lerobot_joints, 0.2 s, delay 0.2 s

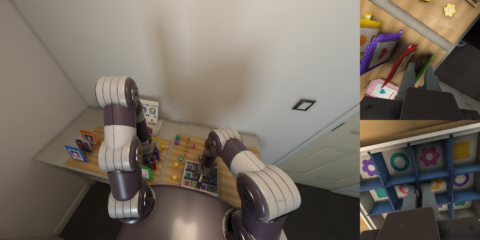R joints -28 27 65 87 0 1 28, 300 -59 869, 1 0 -100, -1 -100 0, 14. L joints 14 30 2 148 6 0 -89, 284 246 1019, 1 0 -100, -93 -36 -1, 20. Torso joints 837. Base. Camera 19 18 1712, 65 14 -74, 21 -98 0
{"right_j1.pos": -28.3, "right_j2.pos": 26.9, "right_j3.pos": 64.7, "right_j4.pos": 87.2, "right_j5.pos": 0.4, "right_j6.pos": 0.7, "right_j7.pos": 28.4, "right_grip.pos": 15, "left_j1.pos": 14.1, "left_j2.pos": 30.2, "left_j3.pos": 2.0, "left_j4.pos": 147.8, "left_j5.pos": 5.8, "left_j6.pos": -0.3, "left_j7.pos": -88.8, "left_grip.pos": 21, "t1.pos": 837.3, "forward.pos": 0.0, "left.pos": 0.0, "turn_left.pos": 0.0}

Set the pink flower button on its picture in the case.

{"right_j1.pos": -28.3, "right_j2.pos": 24.3, "right_j3.pos": 64.7, "right_j4.pos": 88.9, "right_j5.pos": -1.9, "right_j6.pos": 1.5, "right_j7.pos": 30.6, "right_grip.pos": 15, "left_j1.pos": 14.2, "left_j2.pos": 29.7, "left_j3.pos": 2.8, "left_j4.pos": 147.5, "left_j5.pos": 5.5, "left_j6.pos": -0.3, "left_j7.pos": -88.5, "left_grip.pos": 21, "t1.pos": 837.5, "forward.pos": 0.0, "left.pos": 0.0, "turn_left.pos": 0.0}
